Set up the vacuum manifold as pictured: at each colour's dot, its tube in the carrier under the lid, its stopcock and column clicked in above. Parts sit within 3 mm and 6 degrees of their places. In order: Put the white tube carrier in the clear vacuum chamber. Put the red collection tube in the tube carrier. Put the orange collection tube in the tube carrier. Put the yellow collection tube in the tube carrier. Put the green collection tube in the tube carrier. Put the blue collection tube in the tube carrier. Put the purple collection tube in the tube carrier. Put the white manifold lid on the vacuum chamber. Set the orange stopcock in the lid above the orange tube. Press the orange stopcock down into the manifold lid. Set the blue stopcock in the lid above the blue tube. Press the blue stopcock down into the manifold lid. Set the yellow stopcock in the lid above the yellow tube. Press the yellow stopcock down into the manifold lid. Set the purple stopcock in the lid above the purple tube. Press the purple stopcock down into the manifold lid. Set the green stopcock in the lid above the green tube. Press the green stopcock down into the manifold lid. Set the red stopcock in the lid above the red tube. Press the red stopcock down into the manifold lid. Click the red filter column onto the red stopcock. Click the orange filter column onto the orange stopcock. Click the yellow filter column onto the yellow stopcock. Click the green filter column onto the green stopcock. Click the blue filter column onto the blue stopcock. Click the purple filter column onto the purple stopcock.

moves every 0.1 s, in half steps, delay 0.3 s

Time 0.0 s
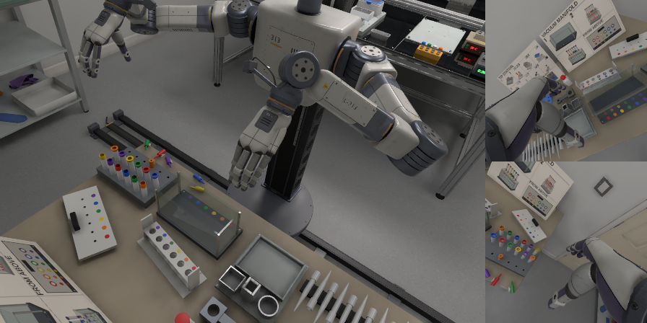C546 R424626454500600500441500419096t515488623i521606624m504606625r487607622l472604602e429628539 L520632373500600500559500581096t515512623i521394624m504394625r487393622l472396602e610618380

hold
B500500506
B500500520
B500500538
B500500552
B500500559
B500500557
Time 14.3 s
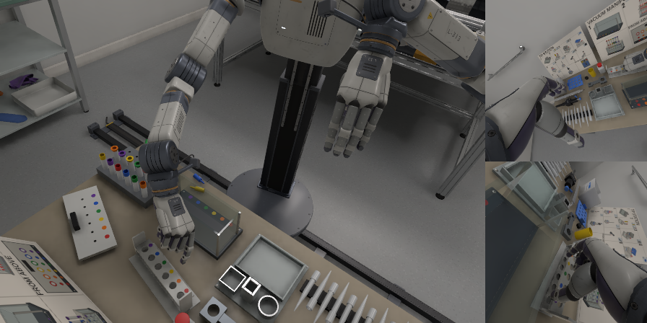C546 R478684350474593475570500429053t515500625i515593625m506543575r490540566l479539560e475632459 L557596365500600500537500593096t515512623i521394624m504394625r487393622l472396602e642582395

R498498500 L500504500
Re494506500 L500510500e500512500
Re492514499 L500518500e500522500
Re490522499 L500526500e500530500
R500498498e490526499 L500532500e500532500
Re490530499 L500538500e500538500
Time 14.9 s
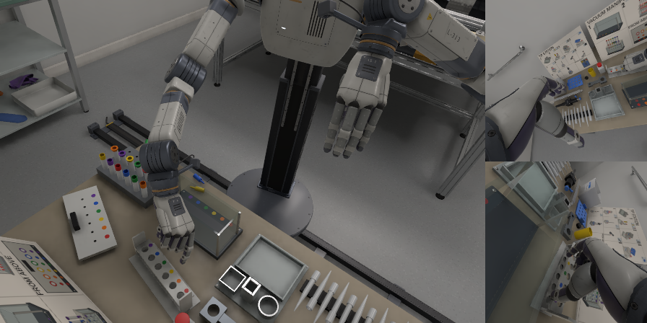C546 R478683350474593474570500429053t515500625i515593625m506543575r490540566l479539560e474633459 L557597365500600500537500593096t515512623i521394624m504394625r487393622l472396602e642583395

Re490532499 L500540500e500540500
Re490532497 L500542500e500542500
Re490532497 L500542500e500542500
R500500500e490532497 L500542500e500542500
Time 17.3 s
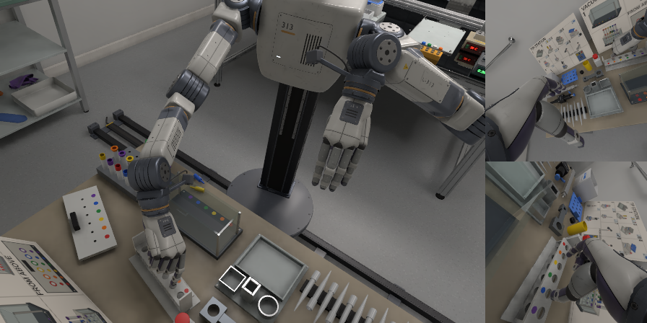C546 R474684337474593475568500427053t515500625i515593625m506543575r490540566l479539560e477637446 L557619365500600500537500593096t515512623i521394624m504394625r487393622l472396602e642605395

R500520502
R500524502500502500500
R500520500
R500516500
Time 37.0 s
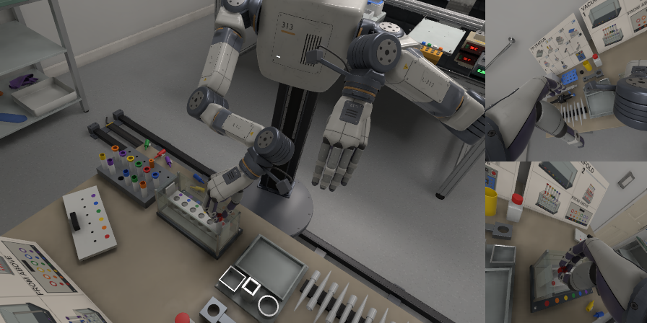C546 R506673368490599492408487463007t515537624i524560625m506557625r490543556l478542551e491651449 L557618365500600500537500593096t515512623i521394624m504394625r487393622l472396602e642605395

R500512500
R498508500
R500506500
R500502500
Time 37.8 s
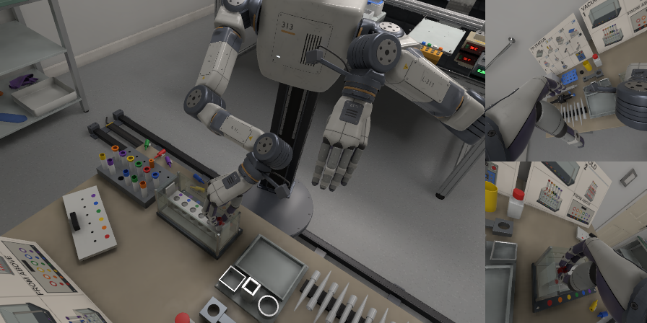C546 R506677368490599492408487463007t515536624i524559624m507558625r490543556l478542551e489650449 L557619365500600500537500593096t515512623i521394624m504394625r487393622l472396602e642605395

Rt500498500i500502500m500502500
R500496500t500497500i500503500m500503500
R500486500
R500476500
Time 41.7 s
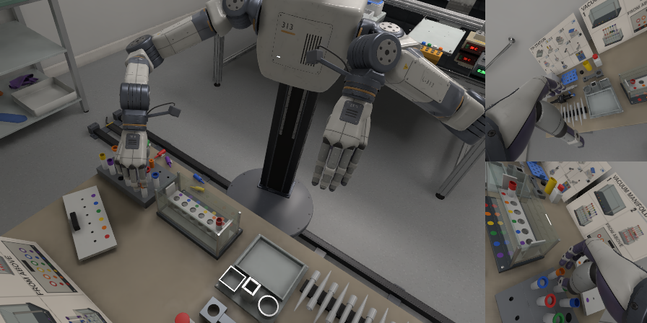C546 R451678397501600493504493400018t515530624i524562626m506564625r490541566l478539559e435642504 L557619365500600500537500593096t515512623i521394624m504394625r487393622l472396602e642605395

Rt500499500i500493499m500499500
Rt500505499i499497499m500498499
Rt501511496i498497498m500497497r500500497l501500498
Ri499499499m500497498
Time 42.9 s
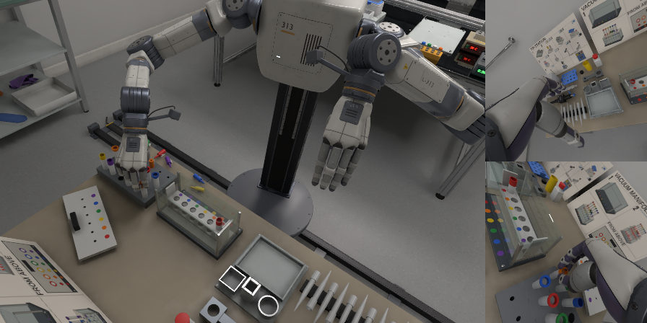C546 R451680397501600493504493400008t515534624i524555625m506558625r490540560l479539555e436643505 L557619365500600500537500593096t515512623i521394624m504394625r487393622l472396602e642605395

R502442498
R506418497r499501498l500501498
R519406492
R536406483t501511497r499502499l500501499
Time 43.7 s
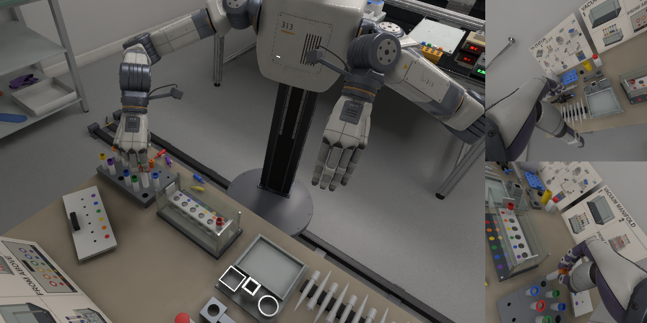C546 R455660395501600493504493400007t515534624i524554625m506558625r490542556l478542551e434638499 L557618365500600500537500593096t515512623i521394624m504394625r487393622l472396602e642605395

R594480452t501512496i498494498
R598494452
R598508452m500494497
R596522452498500500500t500512496
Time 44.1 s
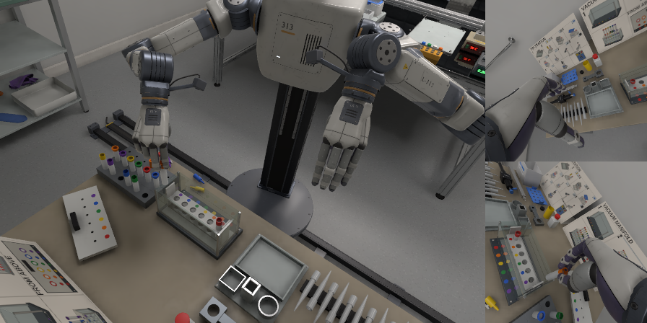C546 R471649387500600493504493400007t515534624i524555625m507558625r490543556l478542551e438635484 L557619365500600500537500593096t515512623i521394624m504394625r487393622l472396602e642605395

R586538459
R565556469
R540566481
R517560491
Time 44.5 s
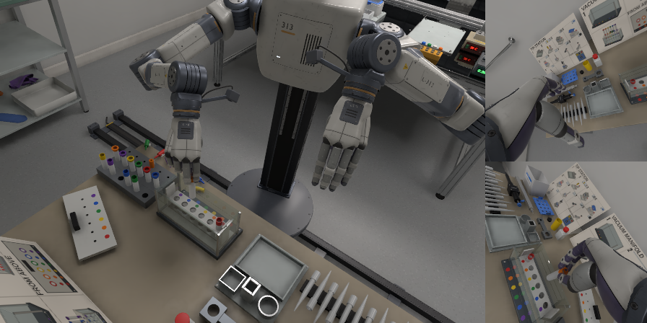C546 R490650376501600493504493400007t516534624i524555626m506558625r490543556l478542551e448637469 L557619365500600500537500593096t515512623i521394624m504394625r487393622l472396602e642605395

R504544498
hold
hold
hold
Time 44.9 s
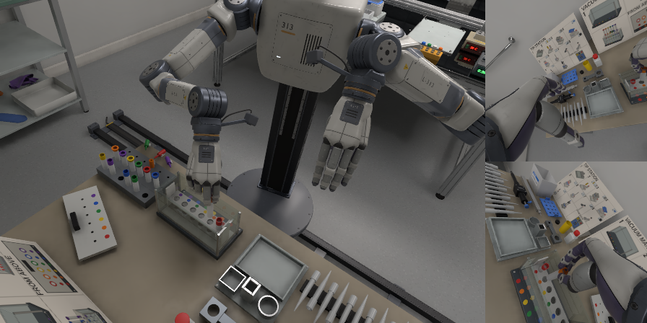C546 R500662372501600493504493400007t515534624i524555626m506558625r490543556l478542551e455643465 L557619365500600500537500593096t515512623i521394624m504394625r487393622l472396602e642605395

R500500500
R500504498502502500500
R500508498
R502512498502502502500
R500512498
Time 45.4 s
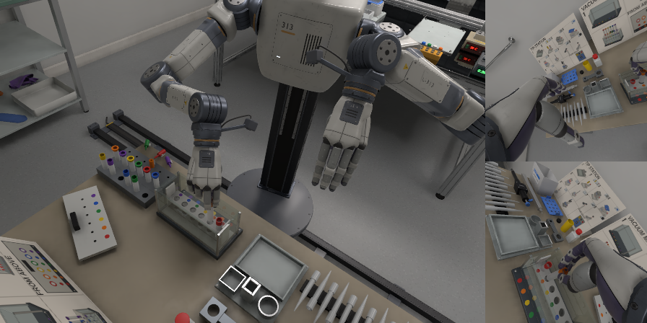C546 R500664372501600492504492400007t515534624i524555626m506558625r490543556l478542551e455644466 L557619365500600500537500593096t515512623i521394624m504394625r487393622l472396602e642605395

R500512500
R500512500
R500512500
R500512500
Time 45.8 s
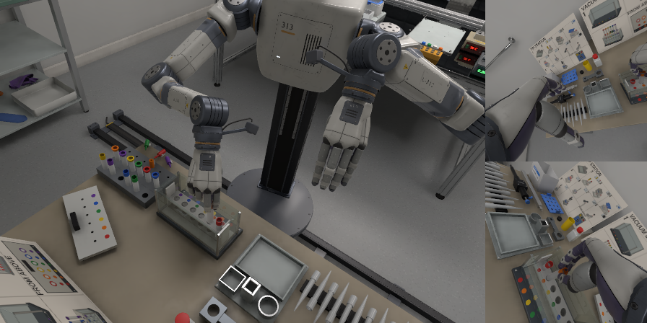C546 R500666371500600494503494400007t515534624i524555626m506558625r490543556l478542551e456645465 L557619365500600500537500593096t515512623i521394624m504394625r487393622l472396602e642605395

R500512500
R500514500
R500512500
R500512500
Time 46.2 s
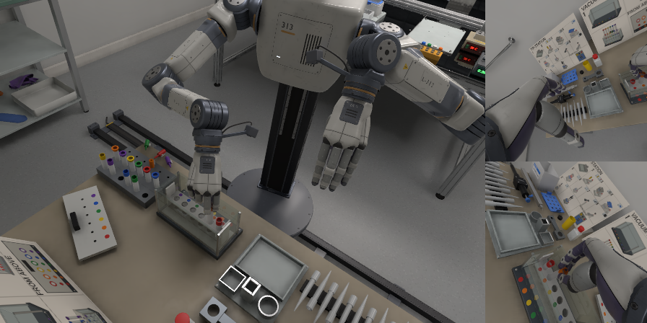C546 R500669371500600493503493400007t515534624i524555626m506558625r490543556l478542551e456646466 L557619365500600500537500593096t515512623i521394624m504394625r487393622l472396602e642605395

R500512500
R500512500
R500512500
R500512500
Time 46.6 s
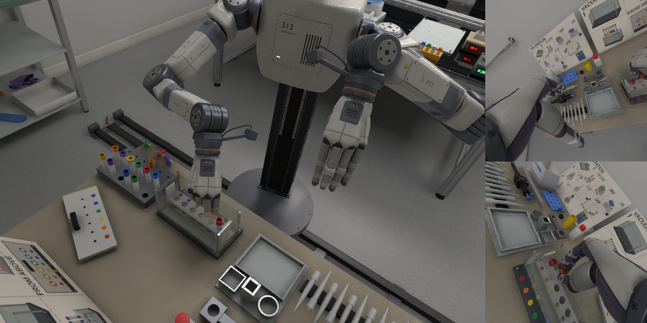C546 R500671371500600493503493400007t515534624i524555626m506558625r490543556l478542551e456647467 L557619365500600500537500593096t515512623i521394624m504394625r487393622l472396602e642605395

R500514500
R500514500
R500512500
R500510500
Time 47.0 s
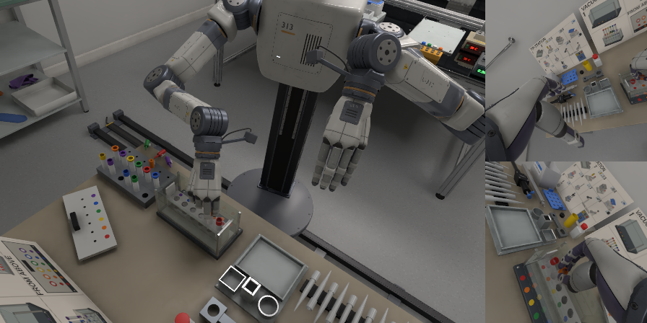C546 R500674371499600493503493400007t515534624i524555626m506558625r490543556l478542551e457648467 L557619365500600500537500593096t515512623i521394624m504394625r487393622l472396602e642605395

R500506500t499512496i499494498
hold
hold
R500502500t499509498i499496499m500495498
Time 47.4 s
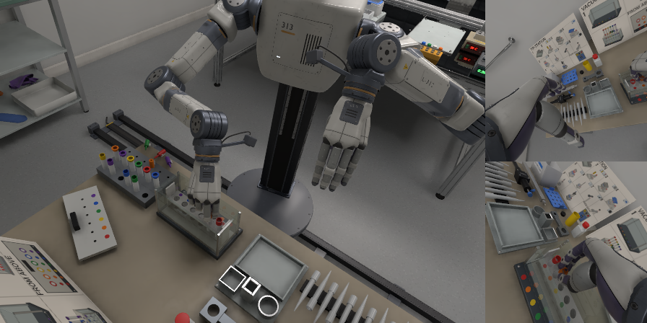C546 R500676371500600493503493400007t515534624i524555626m506558625r490543556l478542551e457649468 L557619365500600500537500593096t515512623i521394624m504394625r487393622l472396602e642605395

Rt500503499i499499499m500498499
R500500500t500499500i500501500m500501500
R500494500t500497500i500504500m500503500
R500484500t500496500i500504500m500504500
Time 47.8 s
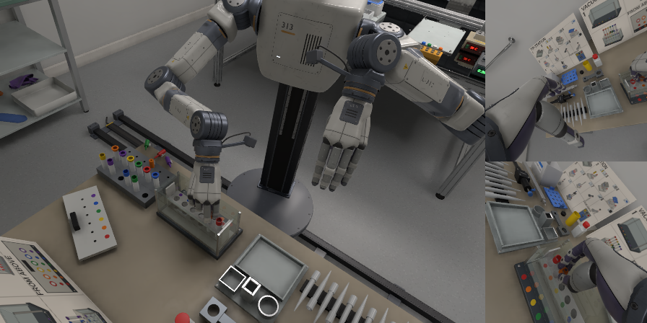C546 R500677371500600493503493400007t515534624i524554626m506558625r490543556l478542551e457649468 L557619365500600500537500593096t515512623i521394624m504394625r487393622l472396602e642605395

R500476500
R500470500t501500500i500506500r500499502l500499501e493482491
R500468500t500501500i500504500r501496504l501497503
R498478500t500501500r500499505l500499504
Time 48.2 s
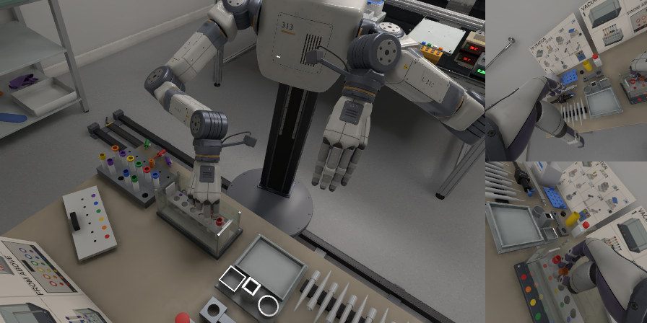C546 R500675371500600493503493400013t515531624i524558626m507561625r490543556l478542551e457649468 L557619365500600500537500593096t515512623i521394624m504394625r487393622l472396602e642605395

Rr500499503l501499503
Rr500501505l501499505
hold
Rl500500504
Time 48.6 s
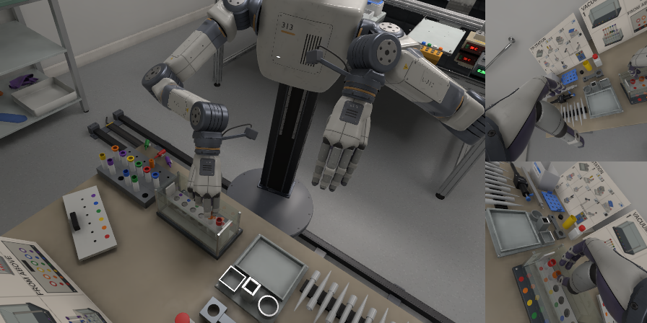C546 R500670371499600493503493400017t515531624i524563626m507563625r490540559l478540553e456646466 L557619365500600500537500593096t515512623i521394624m504394625r487393622l472396602e642605395

R492494505t500495500i500506500m500506500r500500502
R473482516500502498500
R447474530500508496500r500499501
R424476544502516496500t500498500m500501500r500499501
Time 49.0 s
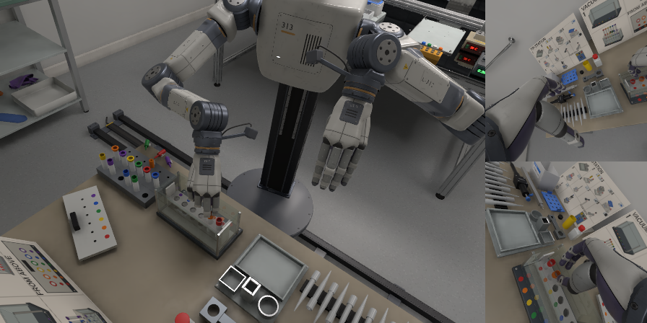C546 R499670371500600493503493400017t515531624i524563626m507563625r490541564l479539558e456646466 L557619365500600500537500593096t515512623i521394624m504394625r487393622l472396602e642605395

R411484553502524494500
R405490554502526494500
R405494554502528494500
R405498554502528494500e456486571
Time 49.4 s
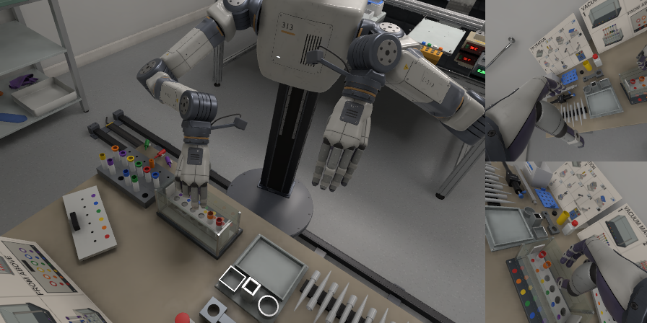C546 R490666377501600494497494400028t515526624i524568626m507569625r490541566l478539560e450644472 L557619365500600500537500593096t515512623i521394624m504394625r487393622l472396602e642605395

R407500555503528492500
R403502554501528492500
R405504554501526492500
R405506554500528494500
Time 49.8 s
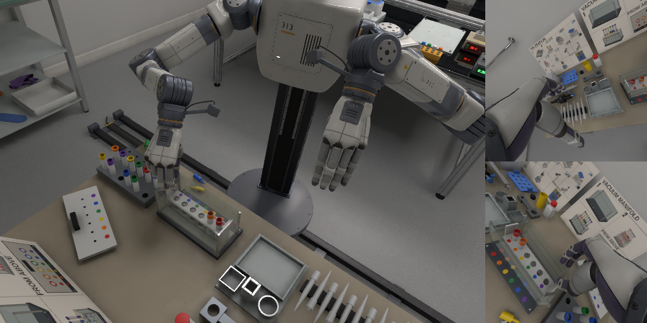C546 R472664388504600494478496403028t515526624i524569626m507568625r490540566l478539560e441643486 L557619365500600500537500593096t515512623i521394624m504394625r487393622l472396602e642605395

R405508554500528494500
R405510554500528494500
R405512554500528494500
R405514556498528494500
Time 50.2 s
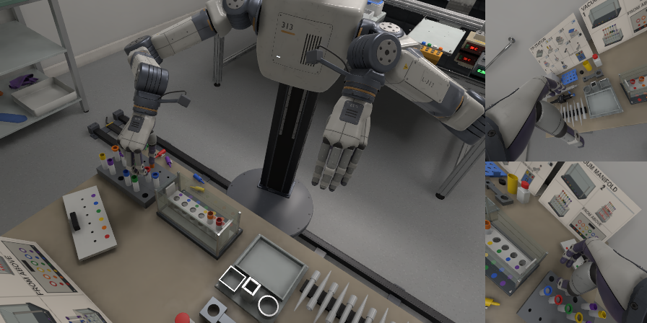C546 R453665399508599493460497409028t515526624i524569626m507568625r490540566l478539560e434640502 L557619365500600500537500593096t515512623i521394624m504394625r487393622l472396602e642605395

R407518555498526494500e484462569
R409522555498524494500
R420528548498518496500
R441532535500512498500
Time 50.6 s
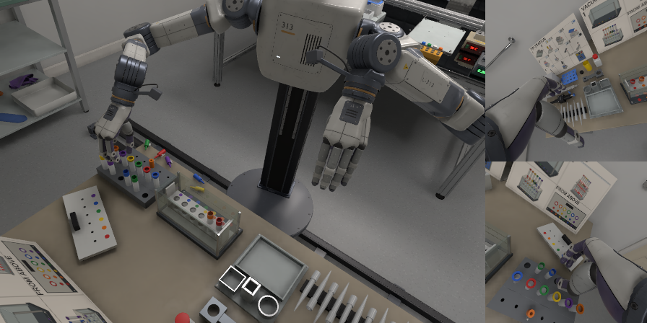C546 R434667411511599491442499418028t515526624i524569626m507568625r490540566l478539560e431635517 L557619365500600500537500593096t515512623i521394624m504394625r487393622l472396602e642605395

R466526519500504500500
R485514509
R496504502
hold
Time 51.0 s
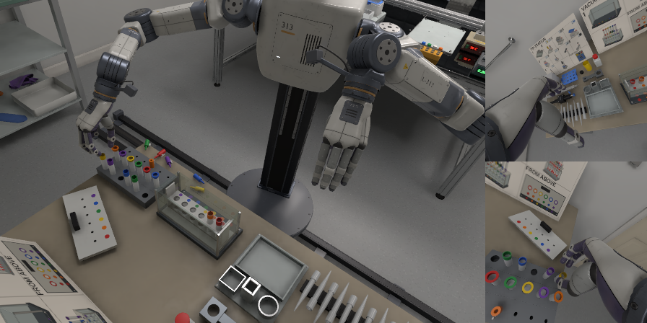C546 R419672420513598488432501426028t515526624i524569626m507568625r490540566l478539560e429629527 L557618365500600500537500593096t515512623i521394624m504394625r487393622l472396602e642605395

hold
R500514500t500505500i500494500m500495500
R500528500
R500532500t500505500i499494500m500495500
R500526500t500504500i499494500m500495500
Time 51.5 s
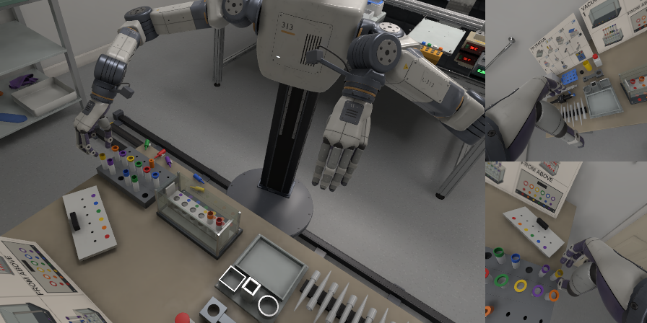C546 R417674421513598488432500426028t515526624i524569626m507568625r490540566l478539560e429629529 L557619365500600500537500593096t515512623i521394624m504394625r487393622l472396602e642605395

R500516500t500504500i500494500m500495500
Rt500504500i500494500m500495500
Rt500504500i500494500m500495500
Rt500501499i500498499m500499499
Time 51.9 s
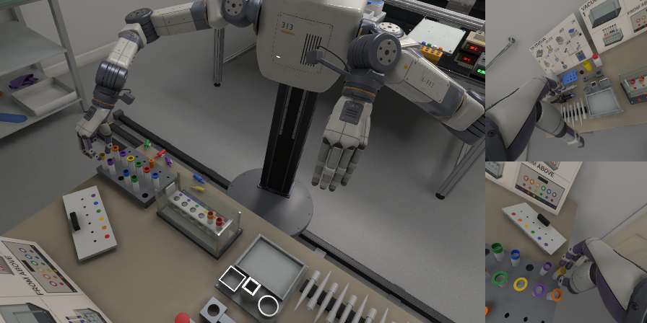C546 R417679421513598489432501427016t515531624i524561626m507562625r490540566l478539560e430630529 L557619365500600500537500593096t515512623i521394624m504394625r487393622l472396602e642605395

Rt501506498i499497498m500498498r500500499l501500499
Rt501512496i499496497m499496497r500500497l501500497
Rt501514496i499495498m499494498
Ri499494498r500500497
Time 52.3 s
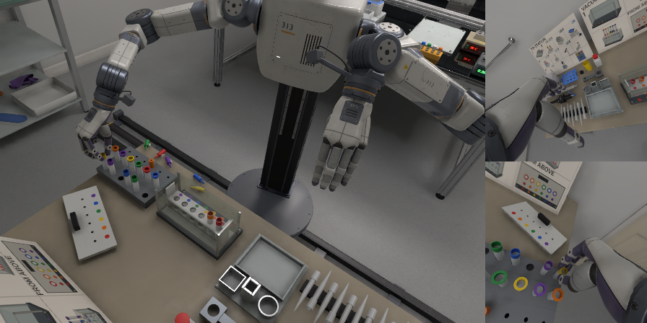C546 R417680421513598488432500426010t515532625i524556626m507558626r490540566l478539560e430631529 L557619365500600500537500593096t515512623i521394624m504394625r487393622l472396602e642605395

Rt501511497m500494498r500500497l500500498
Rl501500498
Rm500494497r500500497l501501498
Rr500500497l500501498
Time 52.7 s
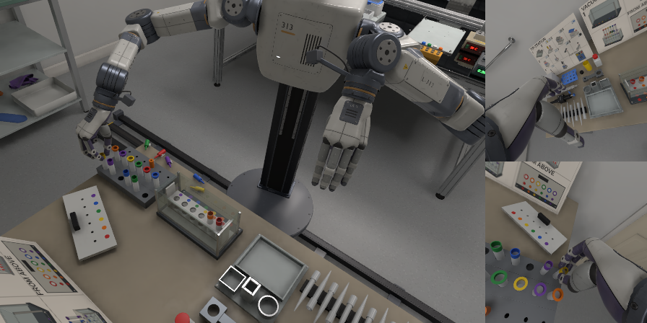C546 R417680421513598488432500426007t515535624i524556625m506559625r490540563l479539557e430631529 L557619365500600500537500593096t515512623i521394624m504394625r487393622l472396602e642605395

hold
R500488500r500501497l500500498
R500468500
R502440498t501511496l500501498
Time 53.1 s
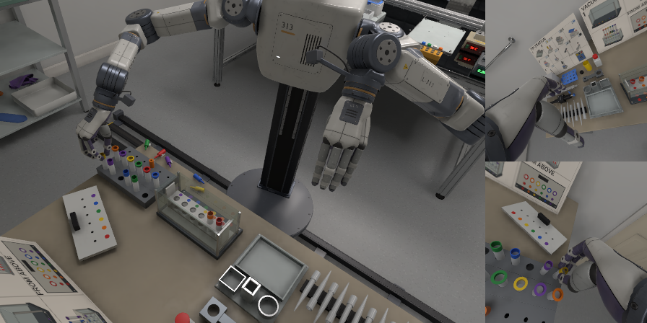C546 R417680421513598488432500426007t515535624i524556625m506558625r490540560l479540554e430631529 L557619365500600500537500593096t515512623i521394624m504394625r487393622l472396602e642605395

R508418495500502500500
R521406488500506500500r499501499
R538404479500510500500
R557416467500512500500
